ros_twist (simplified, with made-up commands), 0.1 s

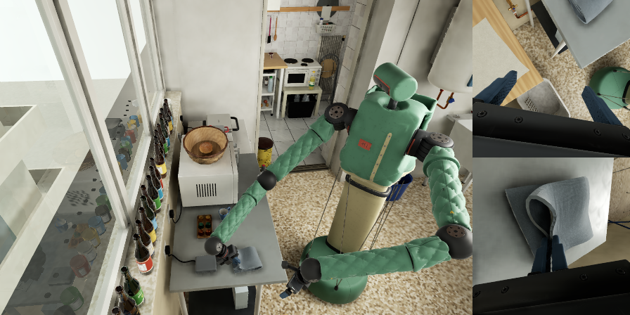R 882 -320 38, -45 36 -82, -64 51 58, 5. L 894 -16 178, -1 -34 -94, -100 -2 1, 110. Camera 1555 210 1379, -62 -50 -61, -64 77 1

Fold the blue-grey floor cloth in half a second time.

right_twist: {linear: {x: 0.015, y: 0.001, z: 0.001}, angular: {x: 0.00, y: 0.00, z: 0.00}}
right_gripper: {position: 0.000}
left_twist: {linear: {x: 0.000, y: 0.000, z: 0.000}, angular: {x: 0.00, y: 0.00, z: 0.00}}
left_gripper: {position: 0.110}
